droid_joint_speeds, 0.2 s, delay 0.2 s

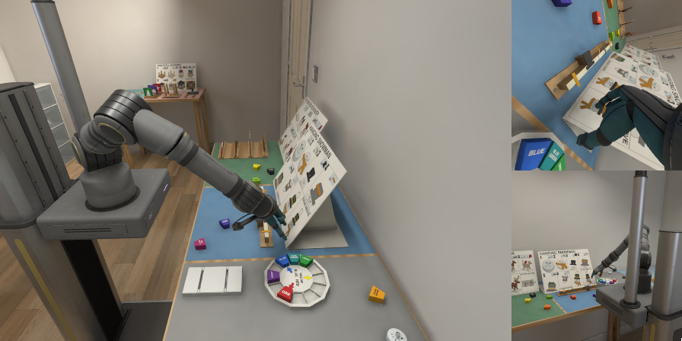R joints 48 55 36 95 33 26 -153, 566 -62 853, 53 -12 -84, 11 99 -7, 37, tips 12 5 105, 13 73 105, 5 36 62. Torso joints 579. Base. Camera 484 -692 1386, 0 88 -47, 100 -2 -2

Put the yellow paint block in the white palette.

[-0.81, -0.32, -0.09, 0.35, 0.19, -0.56, 0.63, 0.54, 0.000, 0.000, 0.000, 0.000, 0.000, 0.000, 0.000, 0.000, 0.000, 0.000, 0.000, 0.000, 0.00]
